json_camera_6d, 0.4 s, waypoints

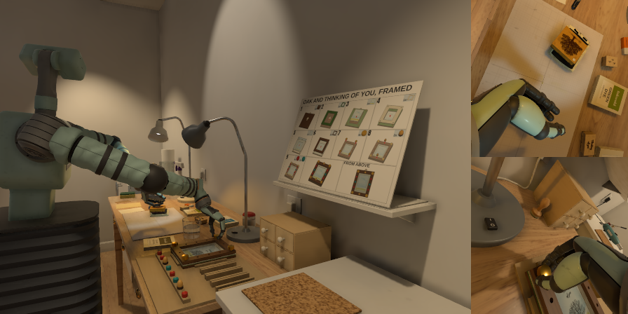R -71 300 1135, 1 100 8, 84 3 -54, 16, tips 13 24 105, 18 53 106, 3 52 106. L -355 212 1411, 88 39 27, 46 -83 -31, 13, tips 10 -16 105, 17 -43 105, 3 -42 105. Base. Camera 445, -1 -100 -9
{"right": {"position": [-0.071, 0.300, 1.135], "rotation": [0.539, -0.073, 0.839, 0.842, 0.034, -0.539], "gripper": 0.016, "thumb": [0.013, 0.024, 0.105], "index": [0.018, 0.053, 0.106], "middle": [0.003, 0.052, 0.106]}, "left": {"position": [-0.355, 0.212, 1.411], "rotation": [-0.103, -0.397, 0.912, 0.462, -0.831, -0.310], "gripper": 0.013, "thumb": [0.010, -0.016, 0.105], "index": [0.017, -0.043, 0.105], "middle": [0.003, -0.042, 0.105]}, "base": [0.000, 0.000, 0.000]}

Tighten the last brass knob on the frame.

{"right": {"position": [-0.071, 0.285, 1.133], "rotation": [0.285, -0.078, 0.955, 0.959, 0.014, -0.285], "gripper": 0.023, "thumb": [0.013, 0.020, 0.105], "index": [0.017, 0.058, 0.106], "middle": [0.003, 0.057, 0.106]}, "left": {"position": [-0.355, 0.212, 1.411], "rotation": [-0.103, -0.398, 0.912, 0.461, -0.831, -0.311], "gripper": 0.013, "thumb": [0.010, -0.016, 0.105], "index": [0.017, -0.042, 0.105], "middle": [0.003, -0.041, 0.105]}, "base": [0.000, 0.000, 0.000]}
